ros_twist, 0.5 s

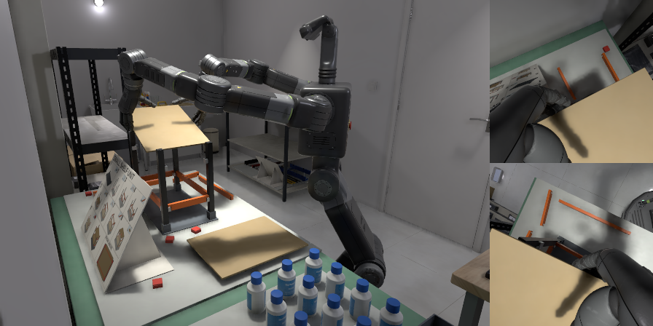R 528 129 394, 76 37 -53, -25 -58 -77, 96, tips 16 -12 123, 21 107 124, 4 106 125, -13 107 121, -27 102 102. L 634 260 400, -8 -72 -69, -61 -51 61, 96, tips 15 12 123, 21 -106 124, 4 -107 125, -13 -107 122, -28 -103 103. Base. Camera -103 1295 598, 29 -91 -30, -95 -31 0

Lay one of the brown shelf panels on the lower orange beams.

right_twist: {linear: {x: -0.026, y: 0.021, z: -0.106}, angular: {x: -0.15, y: -0.19, z: 0.00}}
right_gripper: {position: 0.096}
right_thumb: {thumb_x: 0.000, thumb_y: 0.000, thumb_z: 0.000}
right_index: {index_x: 0.000, index_y: 0.000, index_z: 0.000}
right_middle: {middle_x: 0.000, middle_y: 0.000, middle_z: 0.000}
right_ring: {ring_x: 0.000, ring_y: 0.000, ring_z: 0.000}
right_little: {little_x: 0.002, little_y: 0.002, little_z: -0.001}
left_twist: {linear: {x: -0.030, y: 0.022, z: -0.107}, angular: {x: -0.15, y: -0.19, z: 0.00}}
left_gripper: {position: 0.089}
left_thumb: {thumb_x: 0.000, thumb_y: 0.000, thumb_z: 0.000}
left_index: {index_x: 0.000, index_y: 0.000, index_z: 0.000}
left_middle: {middle_x: 0.000, middle_y: 0.000, middle_z: 0.000}
left_ring: {ring_x: 0.000, ring_y: 0.000, ring_z: 0.000}
left_little: {little_x: 0.000, little_y: 0.000, little_z: 0.000}
cmd_vel: {linear: {x: 0.000, y: 0.000}, angular: {z: 0.000}}
